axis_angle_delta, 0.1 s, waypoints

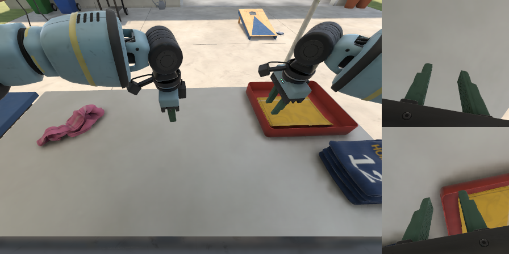R 572 -274 186, 14 1 -99, 98 10 14, 38. L 540 60 186, 14 1 -99, 98 10 14, 38. Base. Head 0 50. Camera 189 1 531, 64 0 -77, 0 -100 0

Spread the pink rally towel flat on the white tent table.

right position: 0.0 0.0 0.0; rotation: 0.01 1.00 0.00 0.9
left position: 0.0 0.0 0.0; rotation: 0.10 0.99 -0.03 0.9
base: -0.5 5.3 0.4
head: -0.4 -0.1
